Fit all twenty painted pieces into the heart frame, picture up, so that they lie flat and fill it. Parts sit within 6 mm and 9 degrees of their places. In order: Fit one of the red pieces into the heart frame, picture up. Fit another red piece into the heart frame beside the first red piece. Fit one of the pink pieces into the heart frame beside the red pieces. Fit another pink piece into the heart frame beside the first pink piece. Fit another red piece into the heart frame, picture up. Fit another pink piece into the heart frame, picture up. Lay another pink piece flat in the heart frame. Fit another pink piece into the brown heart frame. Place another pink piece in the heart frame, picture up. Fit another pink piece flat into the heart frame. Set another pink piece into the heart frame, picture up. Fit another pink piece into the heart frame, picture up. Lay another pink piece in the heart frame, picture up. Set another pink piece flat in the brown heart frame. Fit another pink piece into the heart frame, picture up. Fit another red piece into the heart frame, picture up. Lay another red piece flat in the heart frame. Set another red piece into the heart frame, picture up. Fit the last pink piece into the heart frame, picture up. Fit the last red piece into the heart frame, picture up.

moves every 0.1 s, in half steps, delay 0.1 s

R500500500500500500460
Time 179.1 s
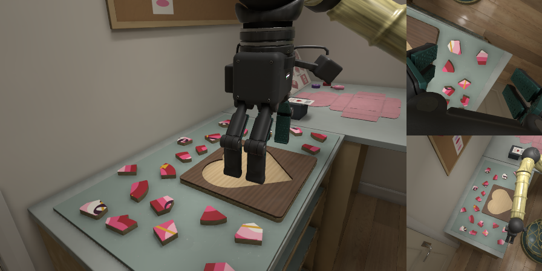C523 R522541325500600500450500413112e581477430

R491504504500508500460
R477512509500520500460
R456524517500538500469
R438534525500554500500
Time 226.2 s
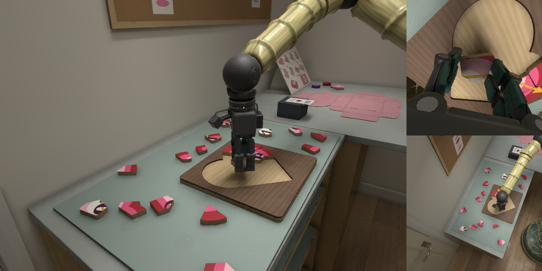C523 R526580396505600505503495600051e613474459

R503502567508548500500
R501506555506540501500
R502508538504528501500
R501508526504520501500
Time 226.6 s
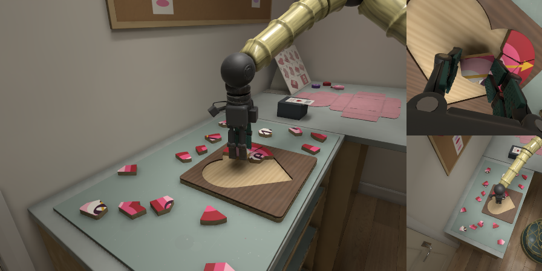C523 R527580411506599508537490592051e619472462

R501508514502512502500
R499508504502506500500
hold
R500500500500500500500
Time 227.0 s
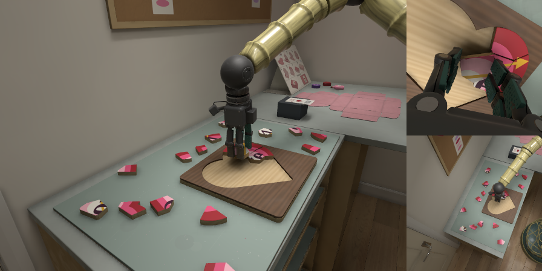C523 R527582416506599509549489586051e619472462

hold
hold
R500506498500500502500
R500512500500498502500
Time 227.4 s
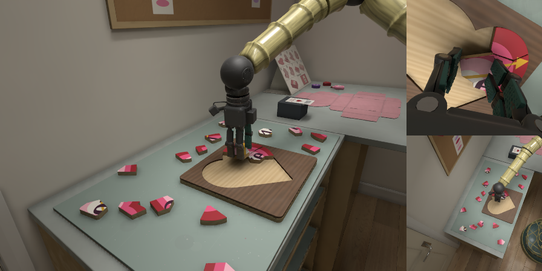C523 R527583416506599509550489586051e619472462

R502518500
R502518500
R502514502
R502508502
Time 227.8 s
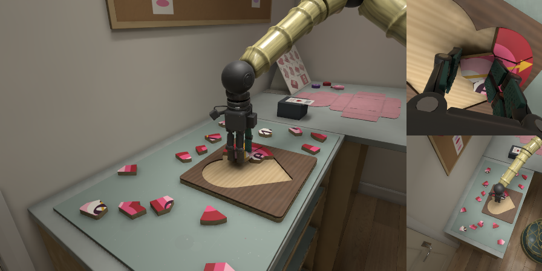C523 R527586416506599509549489587051e618473462

R502506502
R502506500
hold
hold
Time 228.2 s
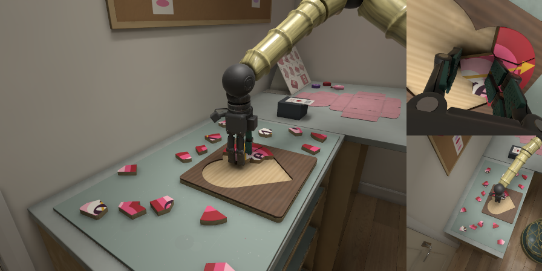C523 R528588417505599510549489587051e618474463

R500500500
hold
R500500500502500500510
R500498500502500500508
R500498498500500500500
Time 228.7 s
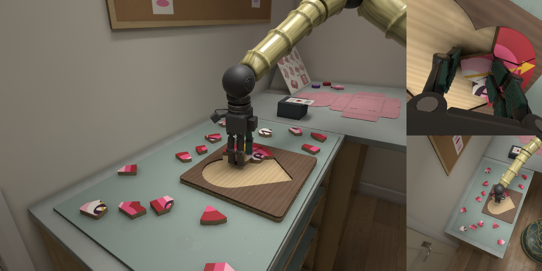C523 R528588417506599510549488586061e618474463

hold
hold
R500490500
R497480496
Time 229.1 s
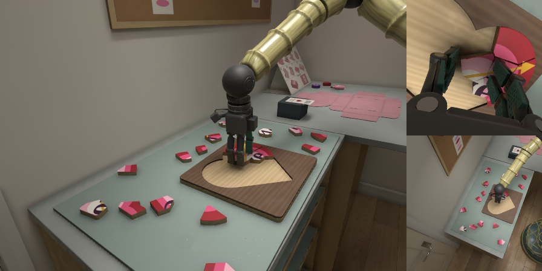C523 R528588417506599510549488587059e618474463

R476478482500498500500
R450484463498494500500
R424494446498488500500
R408498437498484500500
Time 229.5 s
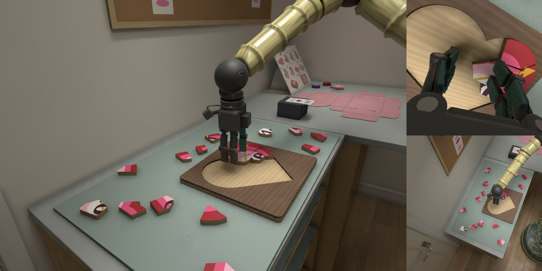C523 R520584411505599509546489588059e614473460

R403500432496482501500
R402500430494480501500
R403500432494480501500
R401500432496480503500
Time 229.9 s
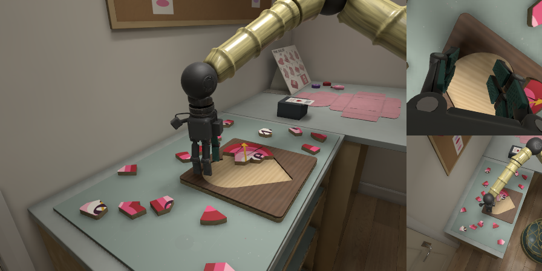C523 R499584396504600507533492594059e596478449

R403500432496480503500
R405500431495478503500
R407500435495478503500
R412500438496480503500
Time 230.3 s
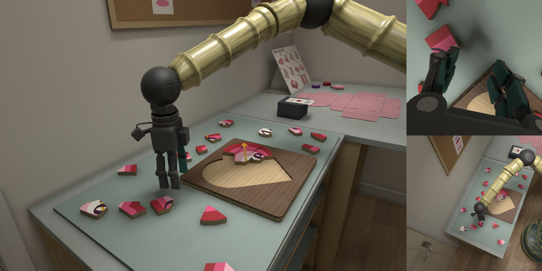C523 R478584381503600504518496598059e578487437

R422502444496482503500
R431502453496482503500
R444504464497484505500
R455508470497488505500
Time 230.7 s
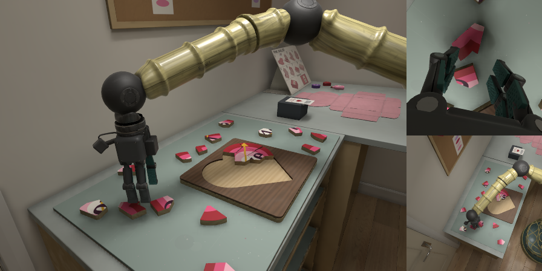C523 R461584370502600501504499600059e565496424

R469512478498492502500
R479516488500494502500
R491514494500496502500
R498508498
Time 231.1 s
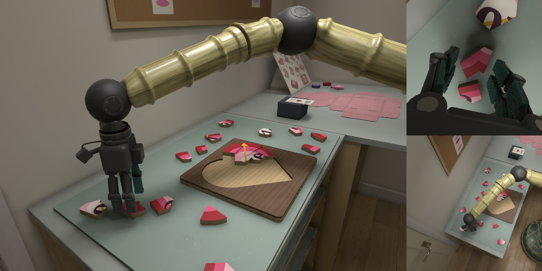C523 R455587365501600500498500600059e560502418

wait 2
R500500500
hold
R500502500
R500508500
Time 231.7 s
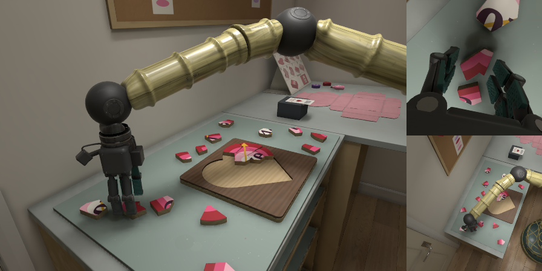C523 R455588365500600500498500600059e560502418

R500514500
R500518500
R500514500
R500508500
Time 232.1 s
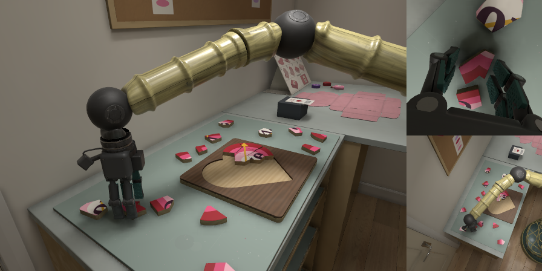C523 R455591365500600500498500600059e559504418

R500504500498500500482
hold
hold
hold
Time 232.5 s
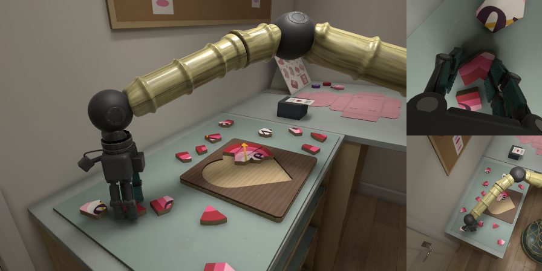C523 R455592365500600499498501600049e559505419

R500498500500500500490
R500486500500500500490
R502472502500498500500
R516454511502486500500
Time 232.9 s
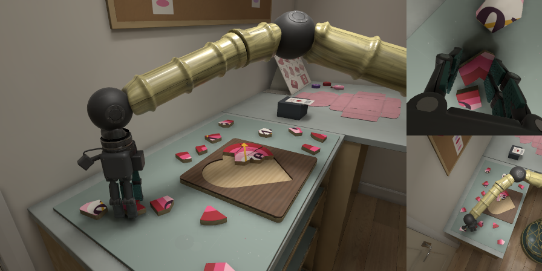C523 R455590365500600499497501600049e560504419

R531444524502472498500
R556456546502456498500
R576478564501442496500
R584492573499430494500
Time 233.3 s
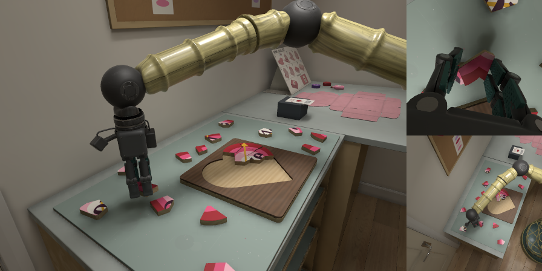C523 R464581373500600501472499596049e566498426

R586498575498420492500
R588500572500418492500
R587502570500420492500
R588502572498418492500
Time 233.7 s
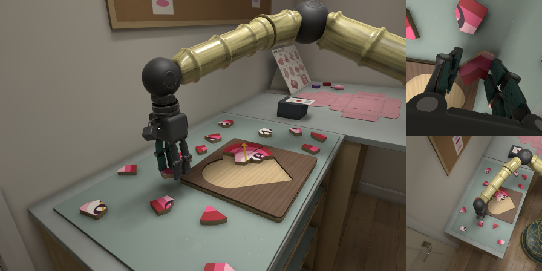C523 R483580389503600502423501563049e580497447

R586502575498418492500
R586502573498418492500
R583500567498420490500
R573502561498424490500
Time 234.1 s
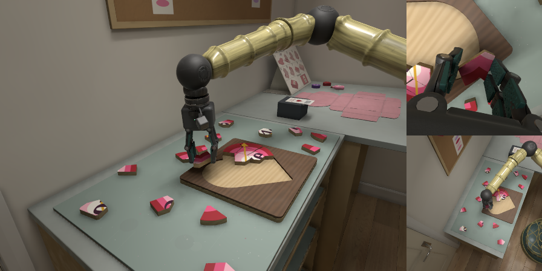C523 R502580405506600504400506507049e597500464

R564504553498430490500
R552506545496440493500
R542506535497450495500
R531508524499462494500
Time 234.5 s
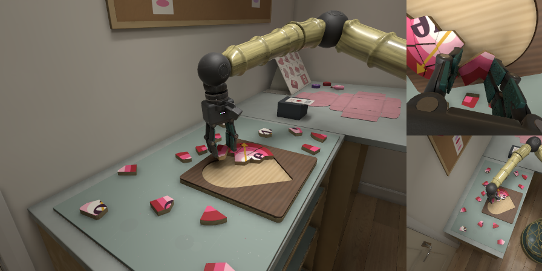C523 R514580416508599506410510458049e610503475

R522510516499474496500
R510508510500486498500
R505506503500494498500
R502504500
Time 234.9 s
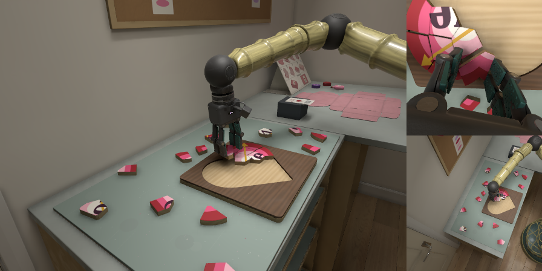C523 R518582419509599506418511444049e615505478

hold
hold
R500502498
R500504498498500502500
R500506498
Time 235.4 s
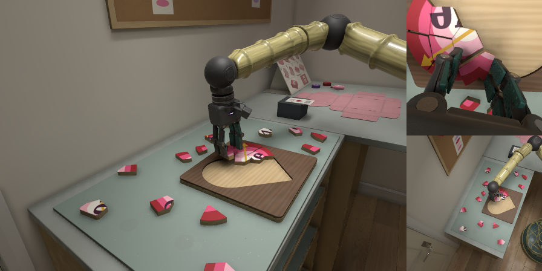C523 R519583419510599506419512443049e615506478

R500506500
R500510498
R500512498
R502510500
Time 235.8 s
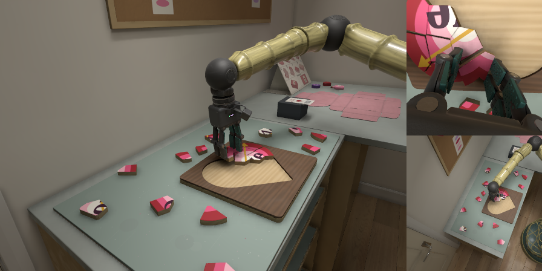C523 R519585419509599506419511443049e615507479

R504508499
R504508499
R502508500
R500506502
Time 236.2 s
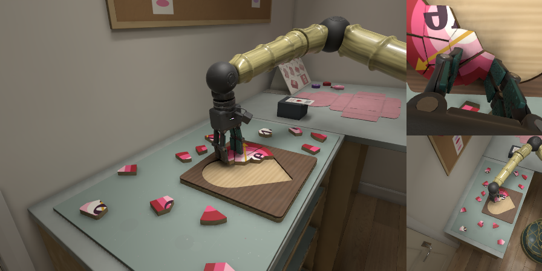C523 R519587419509599506419511443049e615508479

R500506502
hold
hold
hold
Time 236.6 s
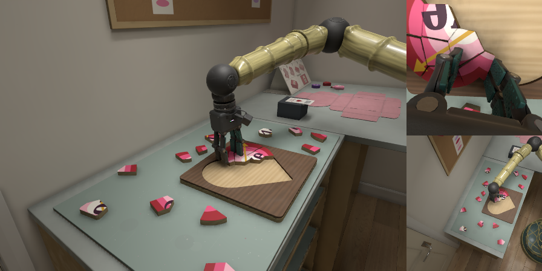C523 R519588419509599505419511443049e615508479

R500500500500500500510
R500500500500500500508
hold
hold
R500492498
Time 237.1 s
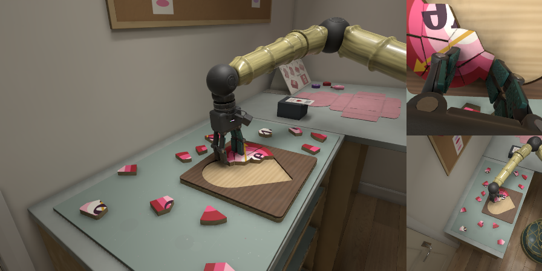C523 R519588420509599505419511443057e615508479

R500482500
R487478488
R469482465
R450490445500500502500
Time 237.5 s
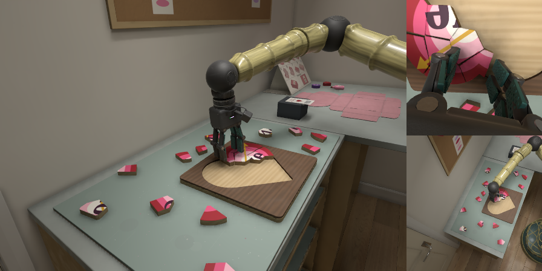C523 R518585419509599505419510443057e614507479

R440496433499500504500
R437498429497500505505
R435498429
R433500428499500504500
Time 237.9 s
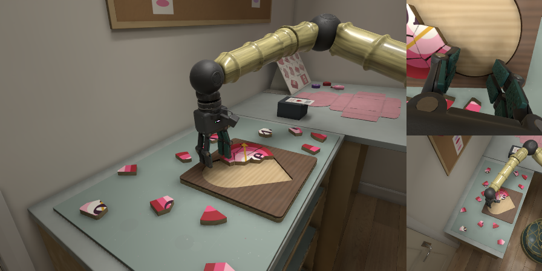C523 R506584405507600504418508443058e601505470

R434500427497500505500
R437498429497500505500
R435500431497500507500
R438500433497500507500
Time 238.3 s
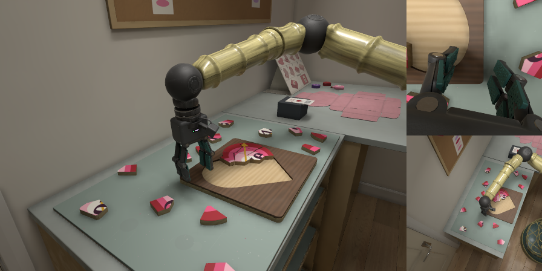C523 R492584390505600503418506443062e586506458

R443500438497498505500
R451502447497498505500
R458508455499500504500
R469512465
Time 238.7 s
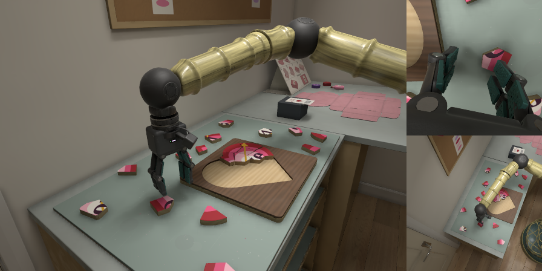C523 R480584377503600501419503442062e575508446

R479514478498500502500
R489514488
R497510495
R500506498500500502500
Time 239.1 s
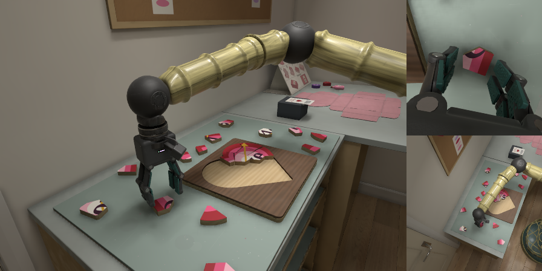C523 R474587370501600500418501442062e570511441

hold
R500500500
hold
hold
R500508500
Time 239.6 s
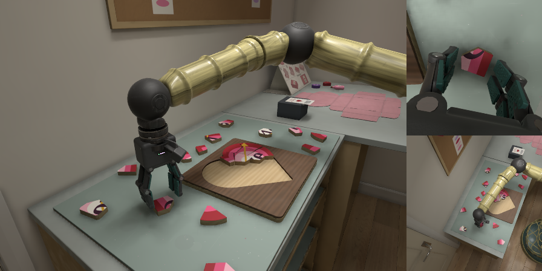C523 R474588370500600500418500442062e570511441

R500516500
R500518500
R500514500
R500510500
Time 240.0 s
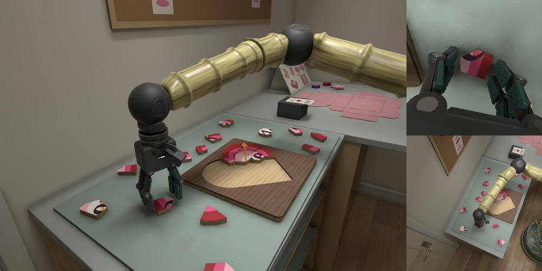C523 R474590370500600500418500442062e569512441

R500506500500500500482
hold
hold
hold
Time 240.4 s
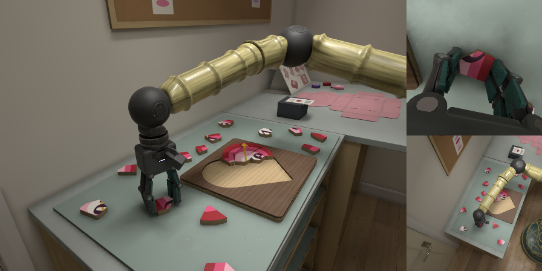C523 R474592370500600500418500442053e569513441

R500498500500500500490
R500486500500500500490
R502470500500502500500
R513454505500516500500
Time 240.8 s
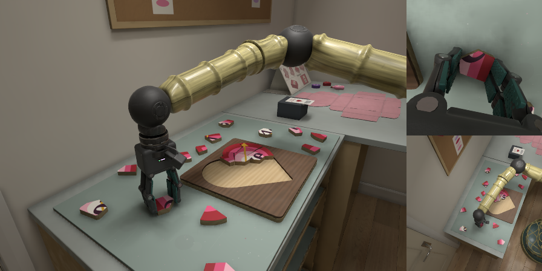C523 R474591370500600500418500442051e569512441

R529448513500532500500
R546456524500552502500
R559474531502570502500
R564488534502582502500
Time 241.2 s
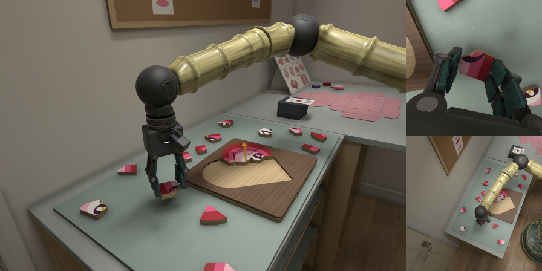C523 R480581373499600501407499464051e575504445

R566496534502590502500
R566498534500594502500e551464533
R564498534500594502500
R564500536501596504500
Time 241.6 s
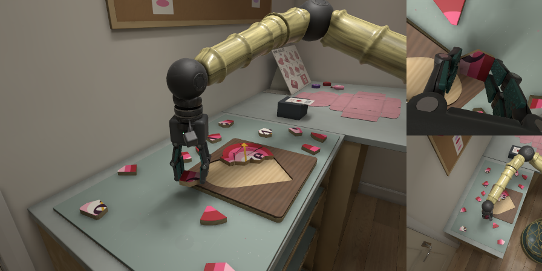C523 R494580381498600503404497529051e587495453

R566498534501596504500
R567498531501596504500
R566500534501594506500
R564500534501594506500
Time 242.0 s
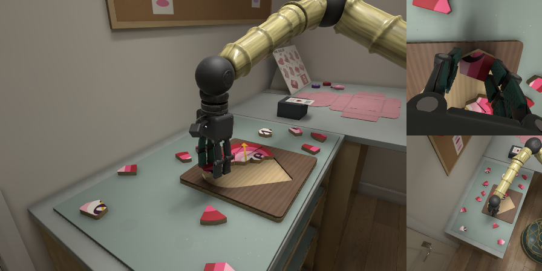C523 R508580388497600505448494585051e600485458

R566498534499596506500
R566498534500594508500
R566500534500594508500
R564500532500594508500
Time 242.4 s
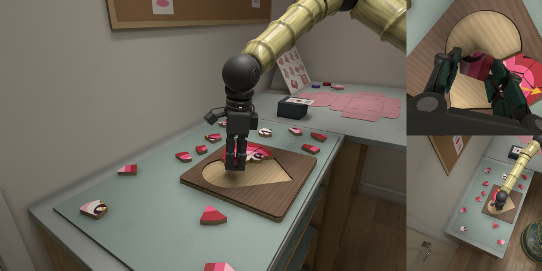C523 R523580396496600508518493598051e613474460

R564498534500594508500e562460502
R566498534498590509500
R566500532498582509500
R557502529499570506500
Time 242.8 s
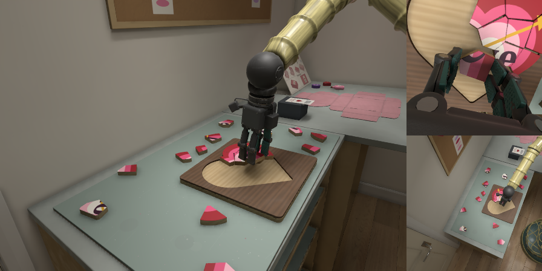C523 R535580403495599510572497570051e627466461

R547504523499558506500
R534508518499542504500
R523510512500530502500
R512508508500518502500
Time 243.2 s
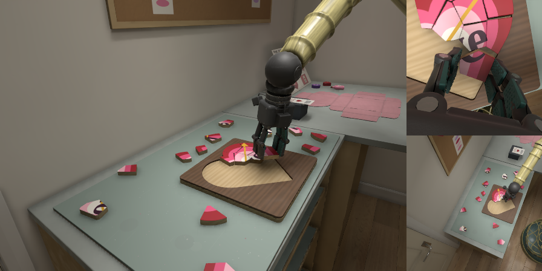C523 R548581409494599511597503524051e637460460

R504506501500508500500
hold
hold
hold
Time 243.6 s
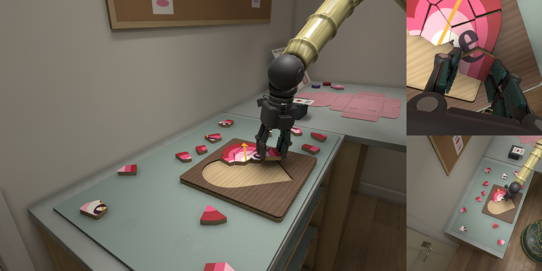C523 R550582411495599512599504515051e638460460

hold
R502504502487500505500
R503506504477498509500
R505508505481498508500
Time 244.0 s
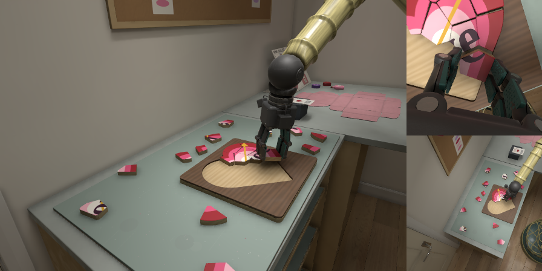C523 R550583410493600505599507515051e640461462

R502508502
R497508496
R497510496
R498510502
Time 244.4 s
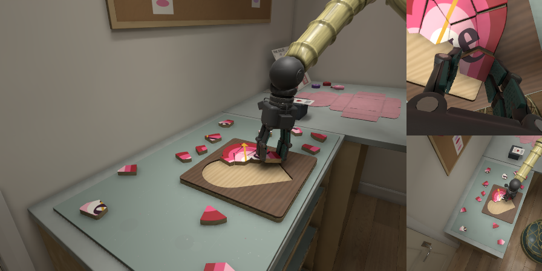C523 R550585411490600500598510516051e644466468

R498510502
R498508500
R500506500
R500506502
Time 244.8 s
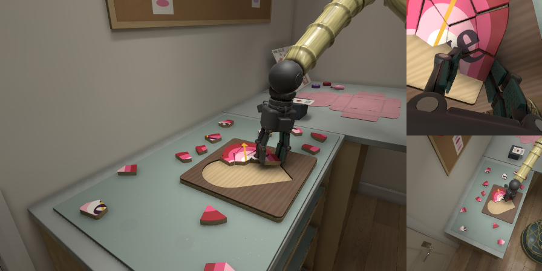C523 R550587411490600500598510516051e642467468

R500506502
hold
hold
hold
R500500500500500500510
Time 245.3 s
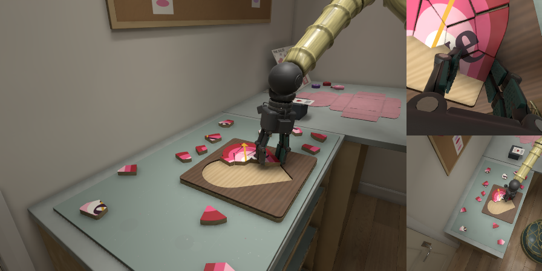C523 R550588412490600500598510516051e642467468

R500500500500500500508
hold
hold
R500494498
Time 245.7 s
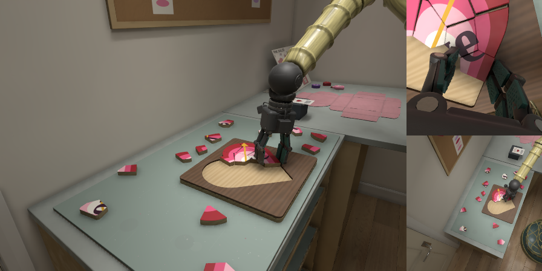C523 R550588412490600500598510516059e642467468

R500484498
R503478516500496500500
R509480543502490498500
R517488574502484498500
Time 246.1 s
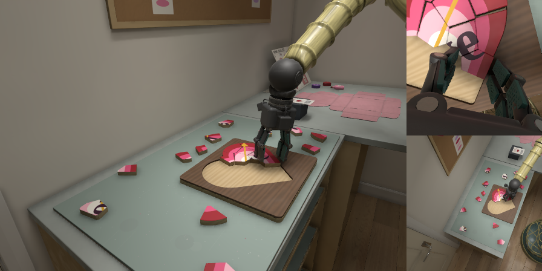C523 R550585413490599500598510517059e645467469

R520494602501476496500e573548551
R524498618503468495506e576556552
R526502619503464495500e572554543
R525502613503462495500e564550534
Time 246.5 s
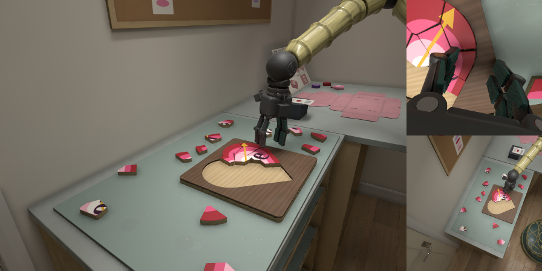C523 R554583434493600499594507534059e660476478

R522500608505462493500e553546528
R520500598505462493500e541538522
R517502586503464495500
R515504575503468495500
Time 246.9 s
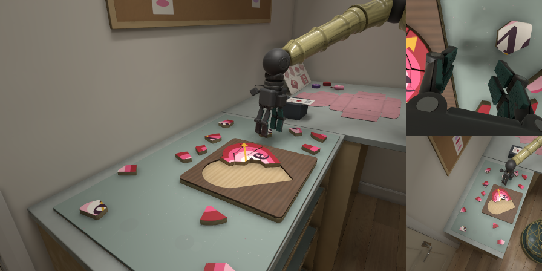C523 R559583458497600499580503560065e672487485

R512506559503474495500
R507510544502480498500
R505514527502486498500
R503514516502490498500
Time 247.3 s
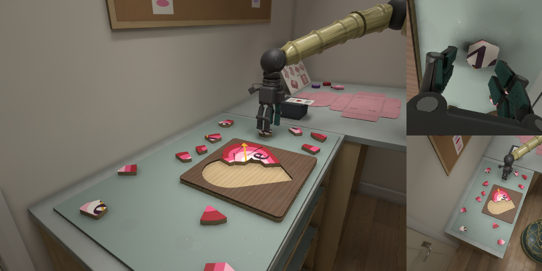C523 R562585471500600499567501575065e677492487

R501510506
R500506500
hold
hold
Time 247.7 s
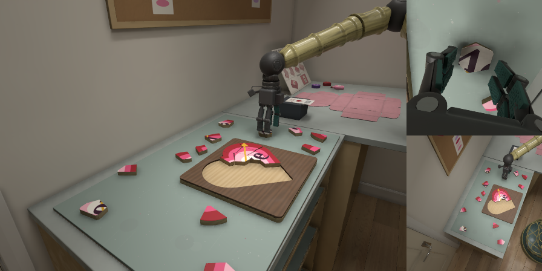C523 R563587474501600500563500578065e677494488

hold
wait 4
R500508498
R500516498
R500516498
